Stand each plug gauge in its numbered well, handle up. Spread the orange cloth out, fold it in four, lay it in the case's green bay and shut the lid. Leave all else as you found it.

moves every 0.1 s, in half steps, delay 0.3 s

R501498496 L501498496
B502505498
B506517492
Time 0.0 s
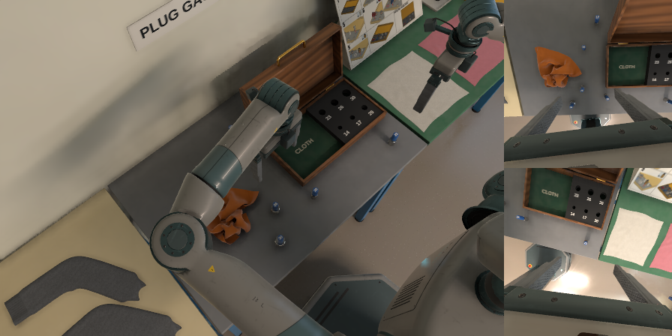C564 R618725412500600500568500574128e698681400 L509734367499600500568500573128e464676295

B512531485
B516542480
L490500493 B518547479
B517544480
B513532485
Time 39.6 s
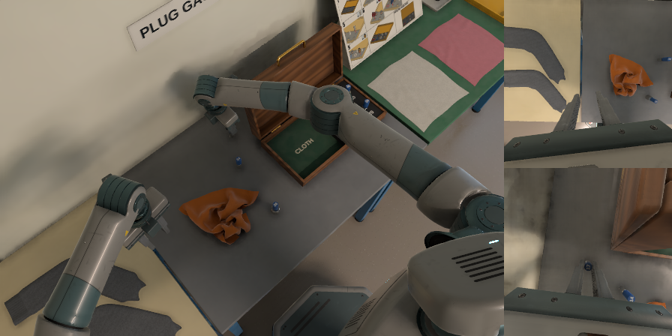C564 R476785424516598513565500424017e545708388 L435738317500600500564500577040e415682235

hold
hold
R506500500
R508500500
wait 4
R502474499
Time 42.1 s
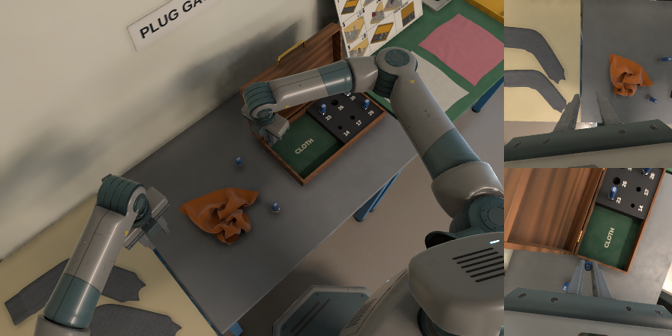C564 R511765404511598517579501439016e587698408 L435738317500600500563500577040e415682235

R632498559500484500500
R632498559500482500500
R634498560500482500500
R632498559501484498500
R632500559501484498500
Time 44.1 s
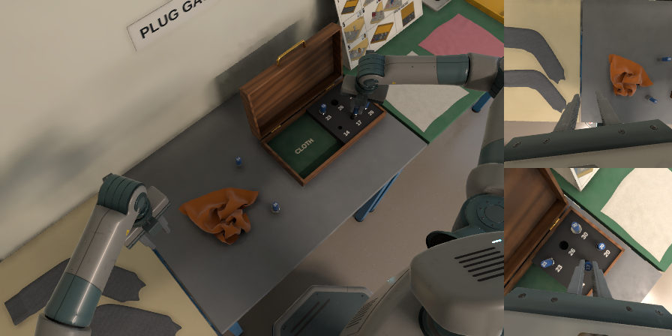C564 R580777436507598520594500467016e657697400 L436738317500600500564500577040e415682236

hold
hold
R499496498
R497496497
hold
R497496497
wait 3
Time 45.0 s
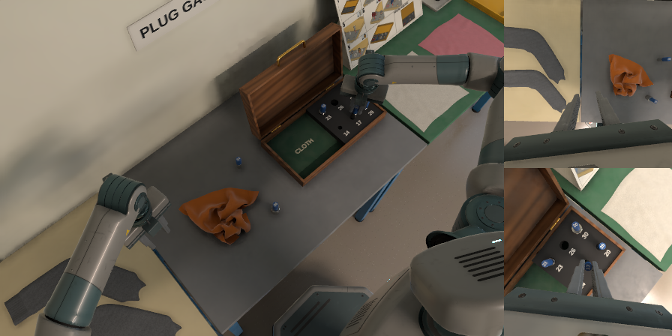C564 R580777435506598519594500467016e656697400 L436738317500600500563500577040e415682235

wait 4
R499500498
R499502498
R499508498
R501510498
R501512498
R501512498
R501514498
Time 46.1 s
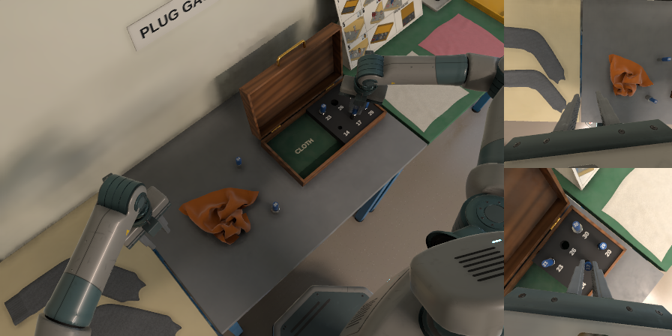C564 R579778435506598519594500467016e656697400 L436738317500600500563500577040e415682235

R501514498
R501514498
R499512498
R499512498
hold
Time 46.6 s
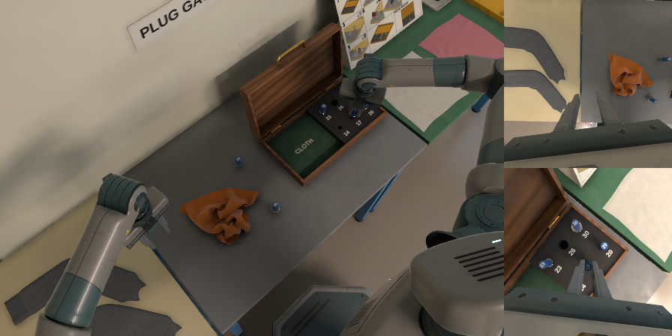C564 R579781436507598519594500467016e656698400 L436738317500600500563500577040e415682235

hold
hold
hold
R501500496500500500519
hold
R501500498
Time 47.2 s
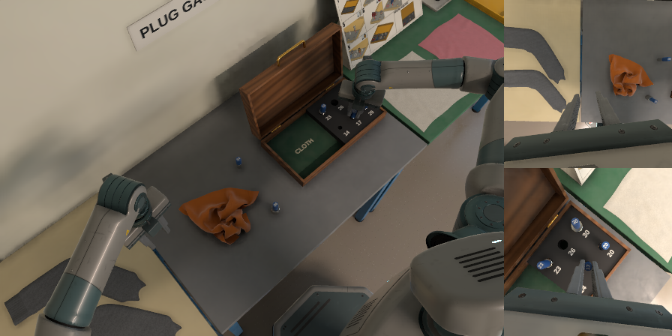C564 R579783436506598520594500467016e655699400 L436738317500600500563500577040e415682235

hold
R501496498
R501478498
R497454497
R475434486498498499500
R444428472498494501503
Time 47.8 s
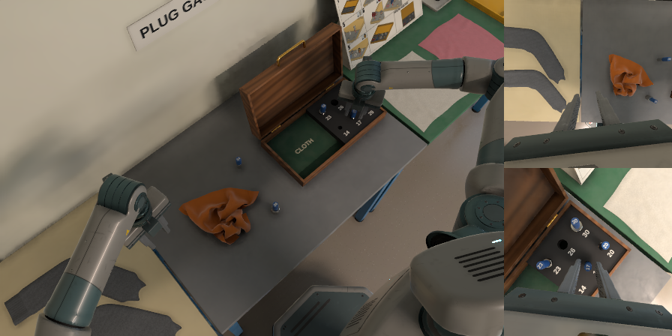C564 R579783436506598519594500467035e655699400 L436738317500600500563500577040e415682236

R410444458496490501500e430490531
R390466450494488500500
R377484444492486500500
R371494442491486501500
R372498440491486501500
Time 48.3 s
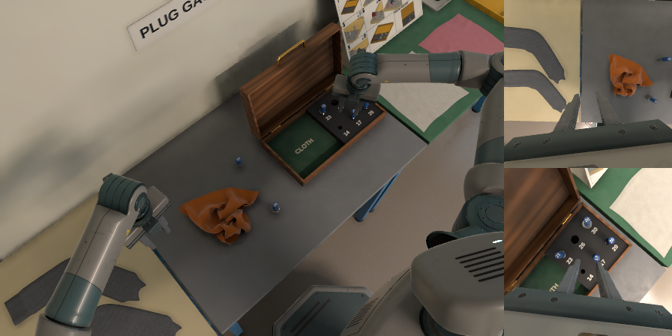C564 R570773431505598518595500470038e651697402 L436738317500600500563500577040e415682236

R370498439493486502500
R371498438493488502500
R371498438493488502503
R370498439491486501500e370508508
R372498440491486501500e372506503
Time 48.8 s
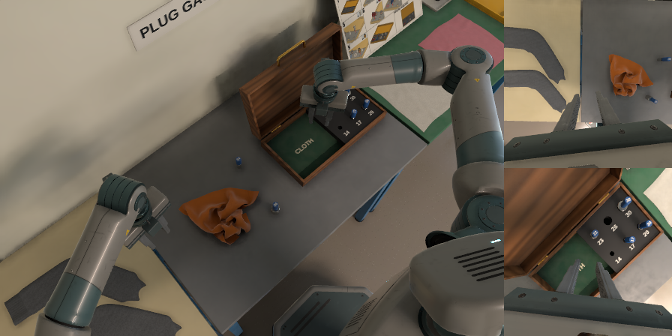C564 R545772420504599513598499479038e630699409 L436738317500600500564500577040e415682236

R372498440491486501500
R372498440493486502500
R372500440493486502500
R372500440493486502503
R372500440493486504500
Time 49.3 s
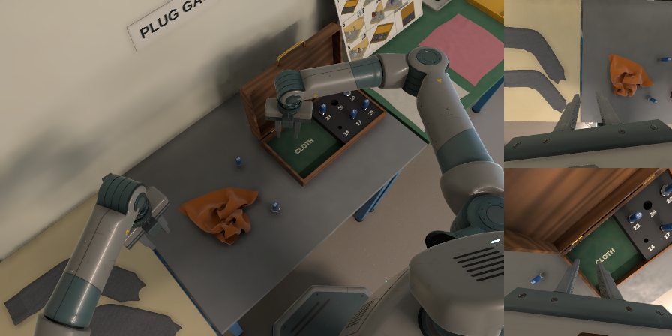C564 R519772409502600507599498488041e605701410 L436738317500600500564500577040e415682235

R376498441493488504500
R390498448493488502500
R409498456495490503500
R440498471
hold
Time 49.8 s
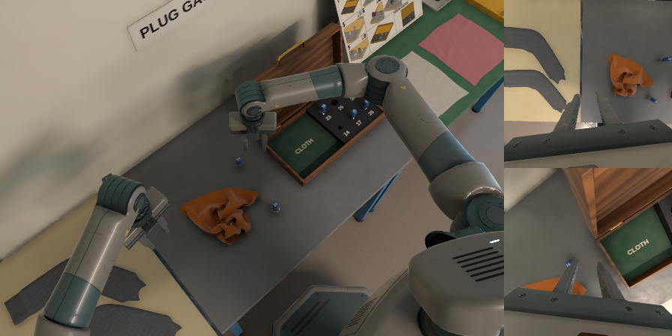C564 R493772397501600502600499498044e579703406 L435738317500600500563500577040e415682235

R489498495
hold
hold
hold
hold
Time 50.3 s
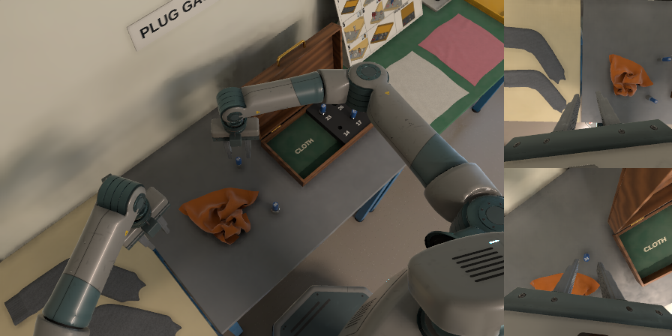C564 R483772392500600500600500501044e568703402 L435738317500600500564500577040e415682235

hold
R504498499
hold
hold
R504500501
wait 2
R502498499
R502504501
R499518502
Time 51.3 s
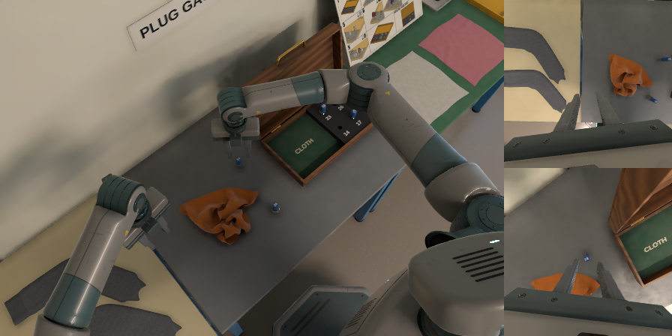C564 R483772393500600500600500501044e568703402 L435738317500600500563500577040e415682235

R497536503
R495550503
R497556503
R498554501
R502544501
R502526499
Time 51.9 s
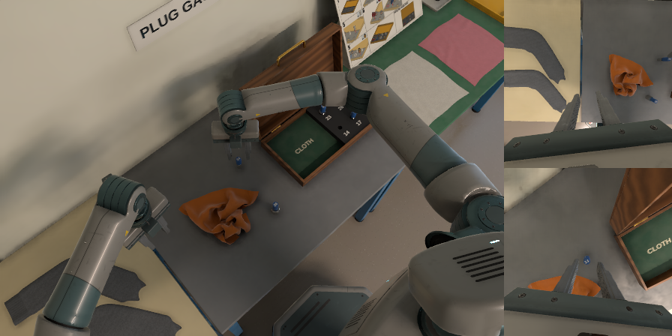C564 R483777393500600500600500501044e567706401 L435738317500600500563500577040e415682235

R502512499
hold
R502500499500500500464
hold
hold
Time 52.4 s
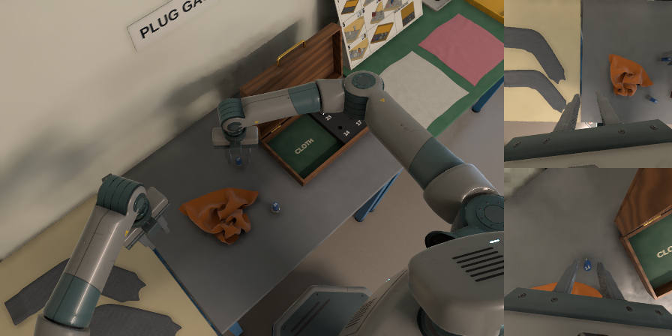C564 R482785393500600500600500501044e567710400 L435738317500600500564500577040e415682235

hold
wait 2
R502472501
R504442501
R511404505499498502500
R529386509498496501500
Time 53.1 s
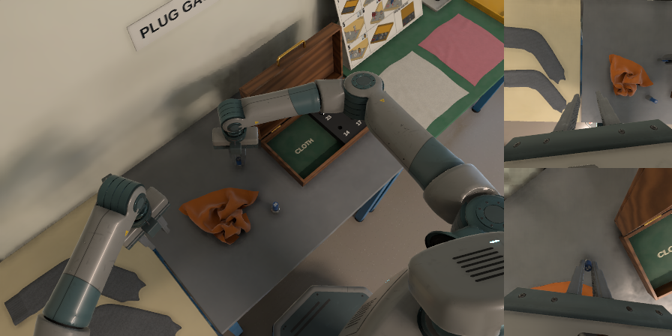C564 R482785393500600500600500501016e567710400 L435738317500600500563500577040e415682235

R562398523498490499500
R596428534498484499500
R623462544498478499500
R636482548498476499500
R642492549500476500500
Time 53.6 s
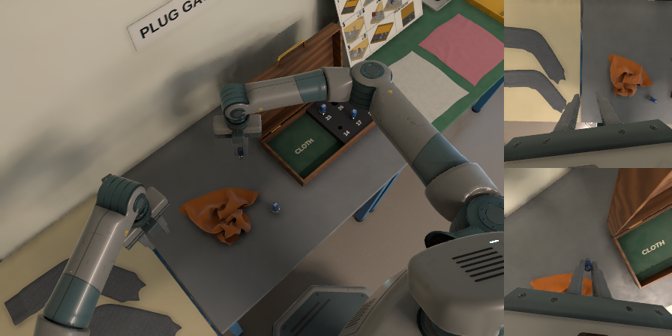C564 R486769395499600500600501503016e571702403 L435738317500600500564500577040e415682235

R642496549501476498500
R642498549501476498500
R642498549499476498500
R642498549499474498500
R642498549498474499500e632488492
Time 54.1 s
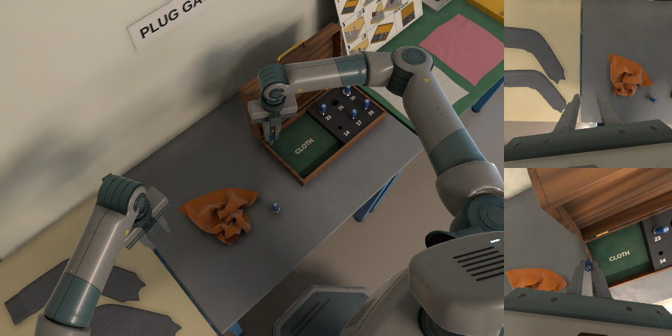C564 R511765405499600500598501519016e597699410 L436738317500600500563500577040e415682235

R642500549500476500500e630488485
R642500549500476500500e630486479
R640498547500476500500
R637502546501476498500
R616522539501480498500
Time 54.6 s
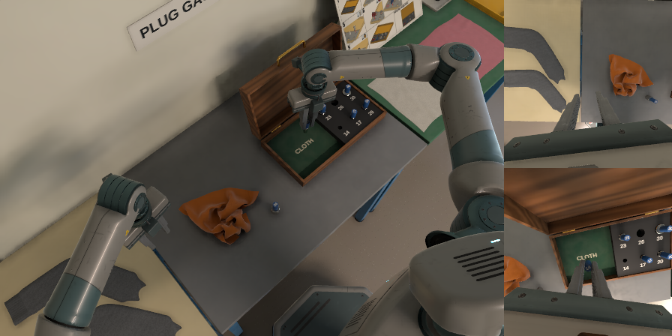C564 R539765415500600499593501536016e625697410 L436738317500600500563500577040e415682235

R589544529501484498500
R555560519
R529562509
R510546501
hold
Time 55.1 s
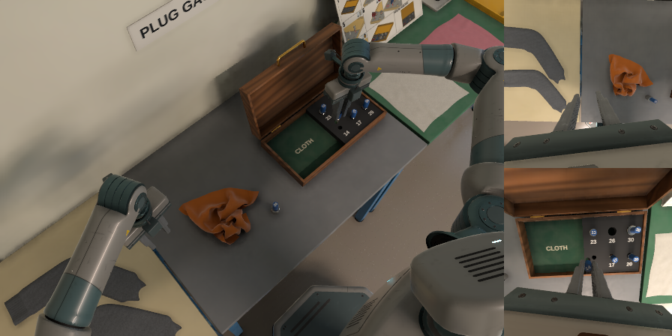C564 R564768424500600499587501549016e647696404 L436738317500600500563500577040e415682235

hold
hold
hold
hold
R501498498
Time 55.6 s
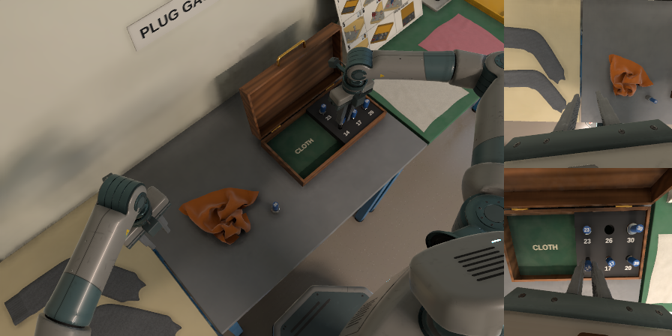C564 R567777425500600500586500551016e649699403 L436738317500600500564500577040e415682236

hold
R499498498
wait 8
R501498496
R501500496
R502502494
R501506496
R501510496
R501512498
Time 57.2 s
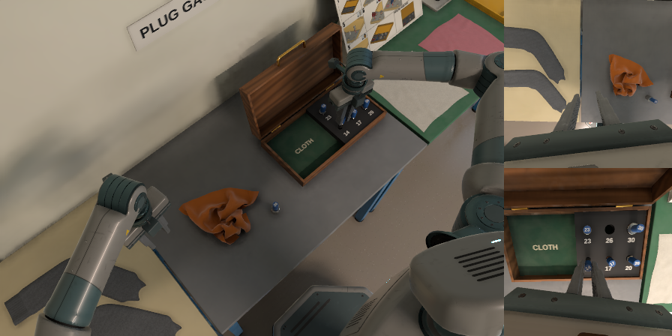C564 R567777425500600500586500551016e649699403 L436738317500600500563500577040e415682235

R501514498
R501514498
R501514498
R501512498
R501512498
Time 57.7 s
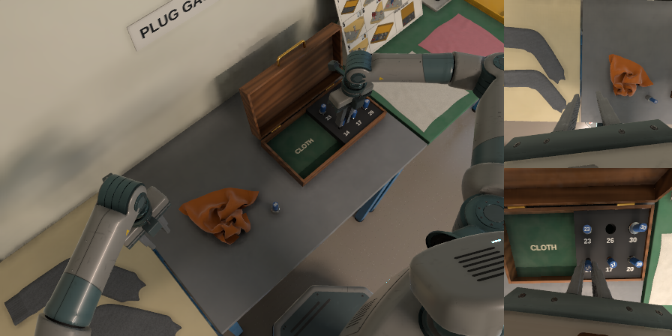C564 R568780425500600500586500551016e649700403 L436738317500600500563500577040e415682235

R501512498
R501510498
hold
hold
R501500496500500500519
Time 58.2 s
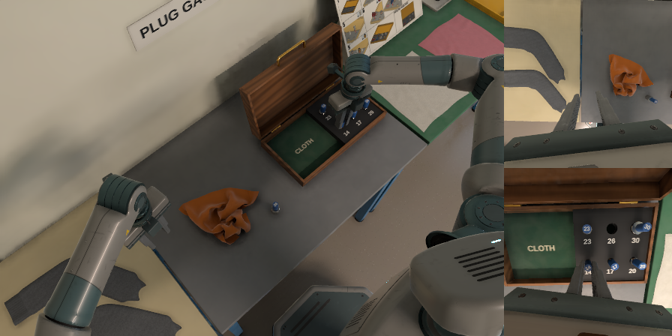C564 R568783425500600500586500551016e649701403 L436738317500600500563500577040e415682235

hold
hold
R499498498
hold
R499482498
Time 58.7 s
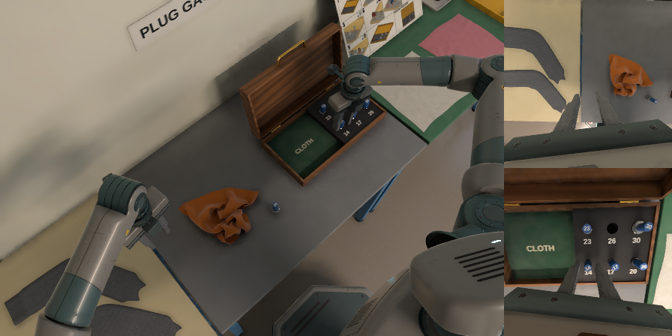C564 R568784425500600499586500551035e648701403 L436738317500600500563500577040e415682235

R499460498
R487440481
R469430457500500500503e483478509
R446440429e464482516
R429460409500500500500
R420482398
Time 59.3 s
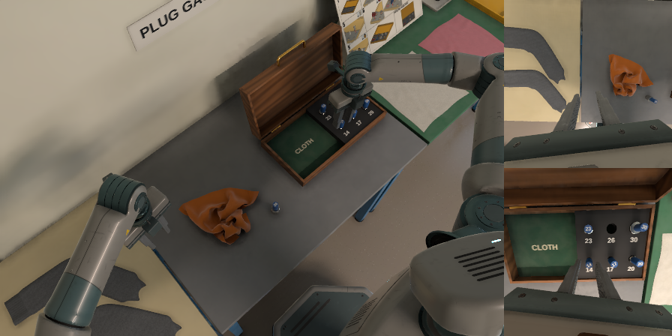C564 R566776423500600500586500551038e648699403 L436738317500600500563500577040e415682235

R418492393
R416496391
R417498389500500500503
R415498388
R415498388
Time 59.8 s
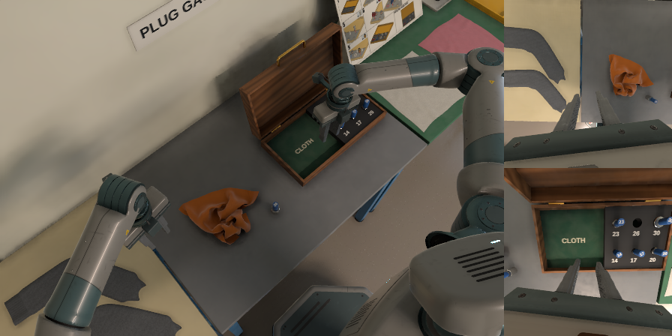C564 R552772406500600500586500551038e639699407 L436738317500600500563500577040e415682236

R415498388e384516511
R416500391e379516505
R416500391e372510501
R414500390499500502503e370516494
R416498391
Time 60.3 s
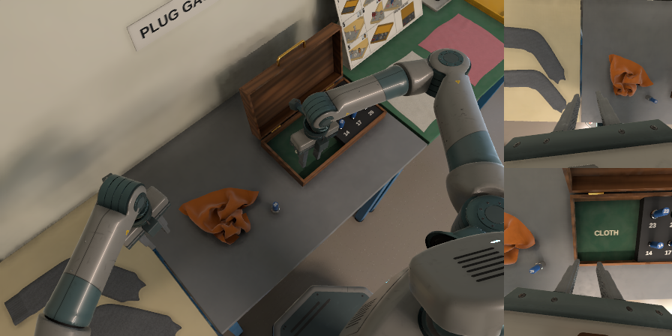C564 R534772382500600500586500551041e613703410 L436738317500600500564500577040e415682236

R418498391
R426498400
R438498416
R457498441
R476498468
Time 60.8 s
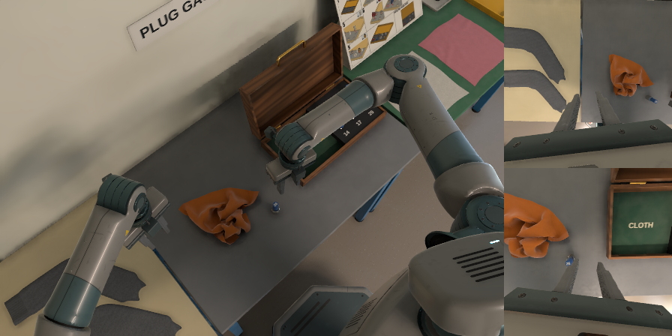C564 R518772363500600500586500551044e592705409 L435738317500600500563500577040e415682235

hold
hold
hold
hold
hold
